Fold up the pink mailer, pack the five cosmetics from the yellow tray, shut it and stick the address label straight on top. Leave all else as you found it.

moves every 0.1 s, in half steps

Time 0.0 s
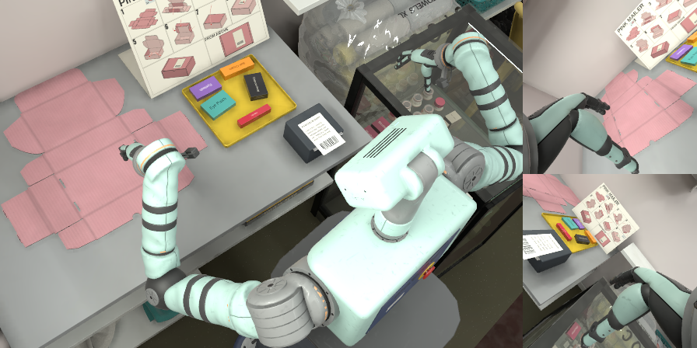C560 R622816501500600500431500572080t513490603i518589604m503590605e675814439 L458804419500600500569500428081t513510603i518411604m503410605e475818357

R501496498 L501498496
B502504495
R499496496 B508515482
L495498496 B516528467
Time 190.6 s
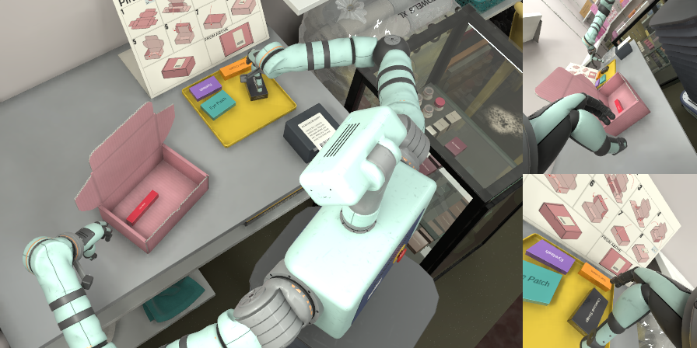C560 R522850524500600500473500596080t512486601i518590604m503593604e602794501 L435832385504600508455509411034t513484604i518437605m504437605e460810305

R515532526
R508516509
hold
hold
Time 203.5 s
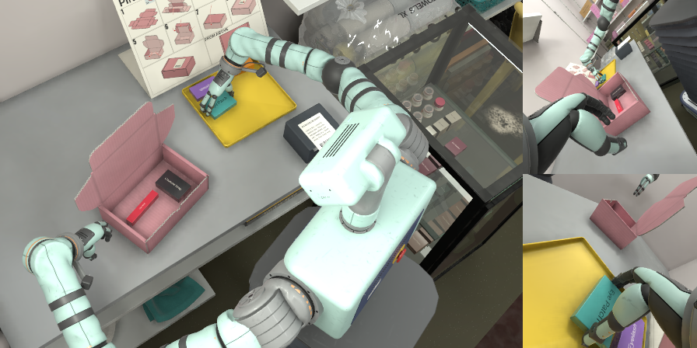C560 R498868511500600500427500431080t513491603i518585605m503584605e573808493 L435832385504600508455509411034t513484604i518437605m504437605e460810305

hold
Rm500492500
R503496499
R501482498
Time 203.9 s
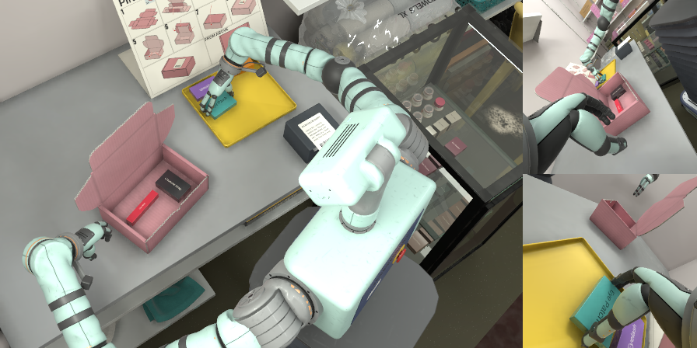C560 R498868511500600500427500431080t512490603i518585606m503583605e573808493 L435832385504600508455509411034t513484604i518437605m504437605e460810305

R500464494500504500500
R496446465500522500500
R490438432500540500500
R485440401500558500500
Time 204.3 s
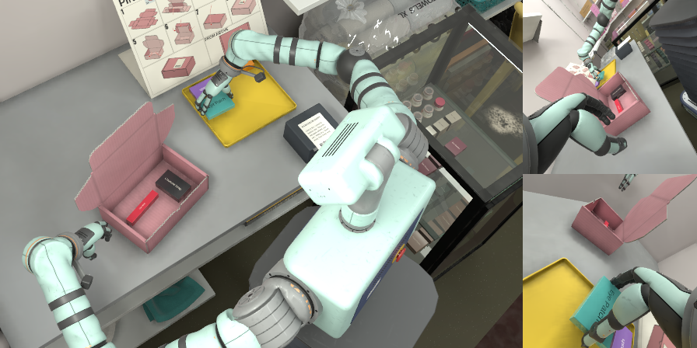C560 R495857501501600501414502449080t512490603i518585606m503583605e582804497 L435832385504600508455509411034t513484604i518437605m504437605e460810305

R480446381500572500500
R477448371497574501500
R477450371497572503500t502520504i499488502
R468456375497572501500
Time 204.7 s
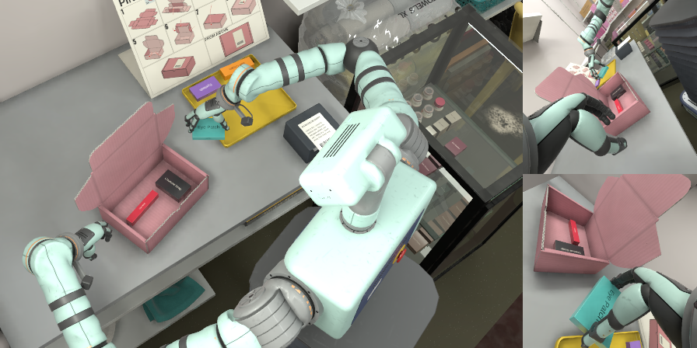C560 R490846474501600501400501502080t513490603i518584606m503583605e584796500 L435832385504600508455509411034t513484604i518437605m504437605e460810305

R453462381497574501500
R436476390497572501500
R422494400499568502500
R430522422502552501500
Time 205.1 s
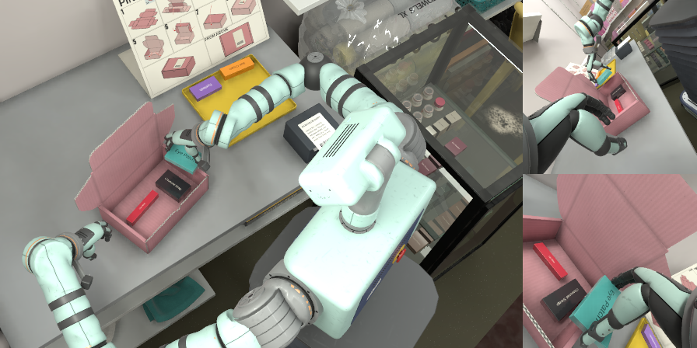C560 R477843453500600499412500547080t514490603i517584606m503583605e557799489 L435832385504600508455509411034t513484604i518437605m504437605e460810305

R450550447500532500500t499520503
R473568471499516502500
R493578489
R502566501
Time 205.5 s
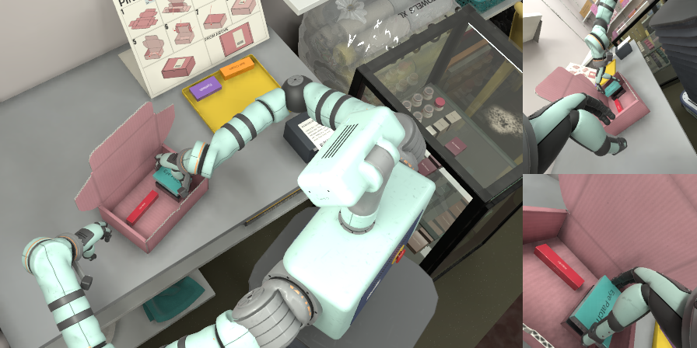C560 R469859445500600500420500560080t513490603i517584606m503583605e547808478 L435832385504600508455509411034t513484604i518437605m504437605e460810305

R503542503t499518503i500490502m501493500
R504520501t500508502i500496501m500497500
R504506501501500498500t501500500i500501500m500501500
Rt500499500
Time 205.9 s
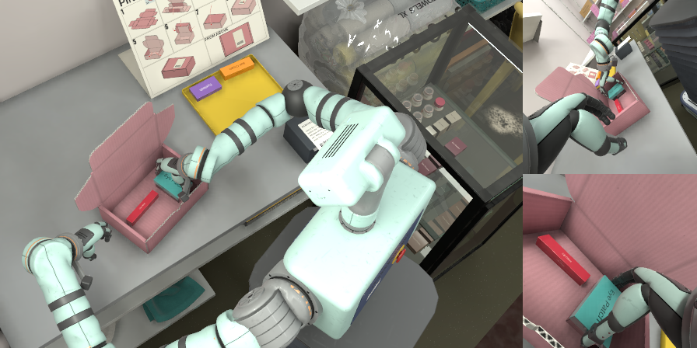C560 R469863445500600500420500560080t513489603i518586605m503584605e548811476 L434832385504600508455509411034t513484604i518437605m504437605e460810305

R504498501t500499500i500501500m500502500
Rt500499500i500501500m500502500
Rt500498499i500502499m500504500
Rt500495497i500507496m500508498
Ri500508495
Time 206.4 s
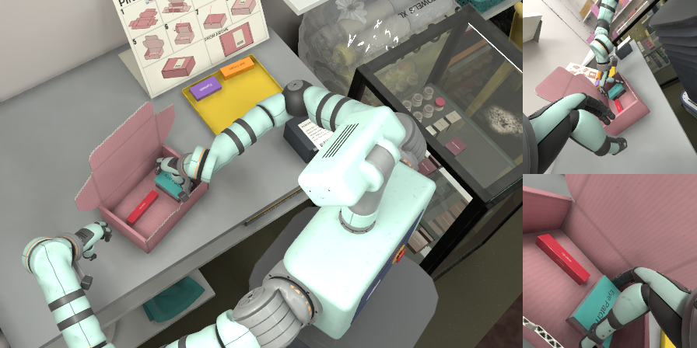C560 R469863445500600500420500560080t513484601i518589604m503590605e548811476 L434832385504600508455509411034t513484604i518437605m504437605e460810305

Rt500500499i500510494
Ri500504497
Ri500501499
Rt500502501
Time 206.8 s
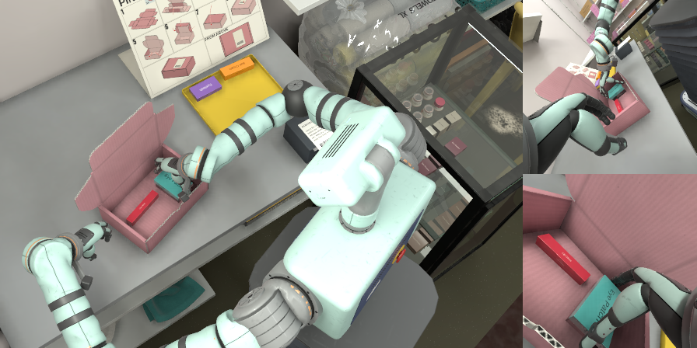C560 R469863445500600500420500560080t513485601i517592603m503594603e548811476 L434832385504600508455509411034t513484604i518437605m504437605e460810305

hold
hold
hold
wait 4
R504478501
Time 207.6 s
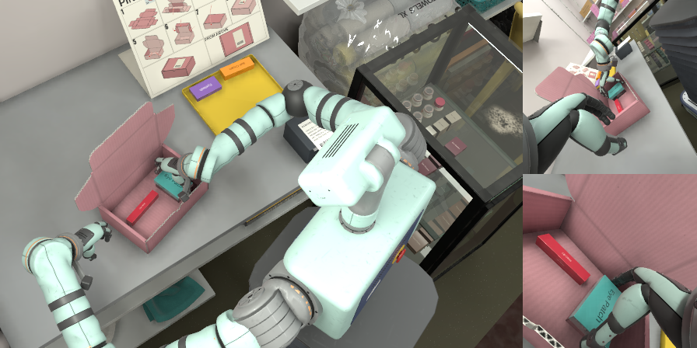C560 R469863445500600500420500560080t513486601i517590604m503594603e548811476 L434832385504600508455509411034t513484604i518437605m504437605e460810305

R506456502
R511430504e500462521
R524410512500496500500t500501501i500502499m500499501
R546420533504478499500
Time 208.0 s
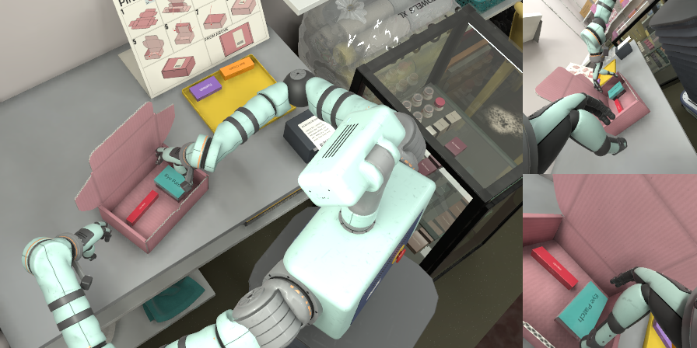C560 R472849446500600500419500559080t513486601i517590604m503594603e549804481 L434832385504600508455509411034t513484604i518437605m504437605e460810305

R564444557511456499500
R570470585515434500500m500499500
R568490605517420499500
R548500624517422499500
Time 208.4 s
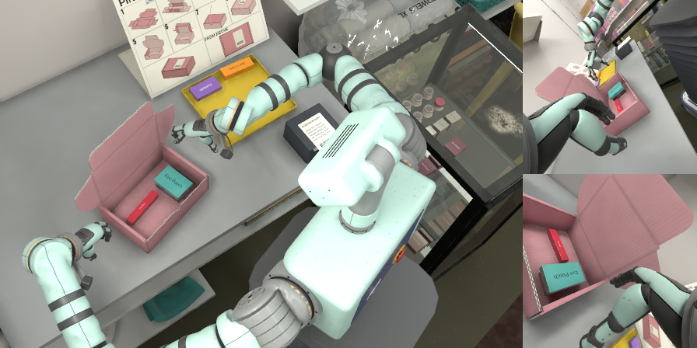C560 R485842464498599511401496517080t513487602i517589604m503592604e572796497 L435832385504600508455509411034t513484604i518437605m504437605e460810305

R524500637515430498500
R511498648513438500500
R503498652512444502500
R502508649514448502500
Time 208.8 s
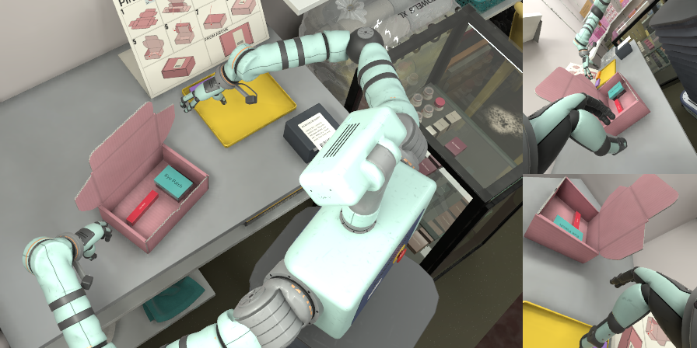C560 R488843491493598517404498473080t513487602i517589604m503592604e585789501 L435832385504600508455509411034t513484604i518437605m504437605e460810305

R502522641512452502500
R505540612508464500500
R504552581506478502500
R502548549
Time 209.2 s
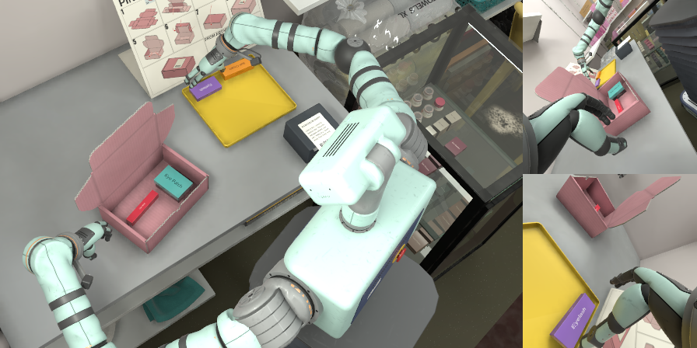C560 R488851522485597520418499443080t513487602i517589604m503592604e578797498 L435832385504600508455509411034t513484604i518437605m504437605e460810305

R501534523504498499500
R502516507
hold
hold
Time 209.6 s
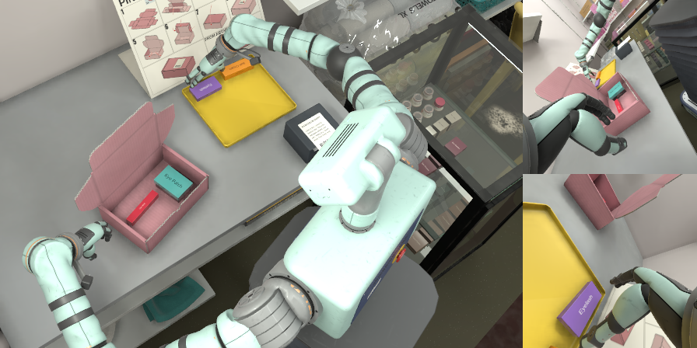C560 R488856525485597521418500442080t513487602i517589604m503592604e575800497 L435832385504600508455509411034t513484604i518437605m504437605e461810305

R503498499
R503504499
R501526496
R501548496
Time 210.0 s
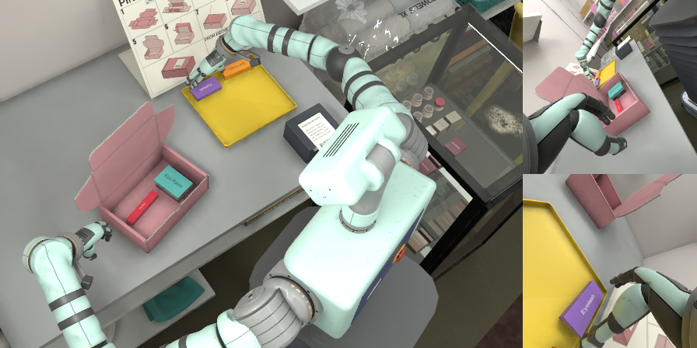C560 R488859525485597521418500442080t513487602i517589604m503592604e574801496 L435832385504600508455509411034t513484604i518437605m504437605e460810305

R501552496
R501544496
R501524496
R503504499
